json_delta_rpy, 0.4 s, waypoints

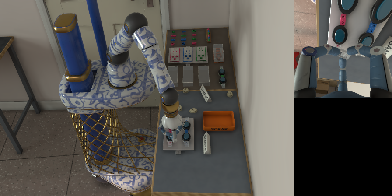R 337 -338 821, 0 0 -100, 96 -28 0, 20, tips 0 -17 132, 16 9 132, -16 8 132. Base. Camera 451 -1405 2035, -14 73 -67, 99 10 -11

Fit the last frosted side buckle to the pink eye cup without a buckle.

{"arm": {"position": {"x": -10.2, "y": 43.8, "z": -0.5}, "rotation": {"roll": 0.0, "pitch": 0.2, "yaw": -25.2}, "grip": 0.03, "thumb": {"thumb_x": 0.0, "thumb_y": 0.6, "thumb_z": -0.3}, "index": {"index_x": -4.0, "index_y": -1.4, "index_z": -2.2}, "middle": {"middle_x": 4.0, "middle_y": -1.4, "middle_z": -2.2}}, "base": {"forward": -0.1, "left": 0.1, "turn_left": 0.0}}
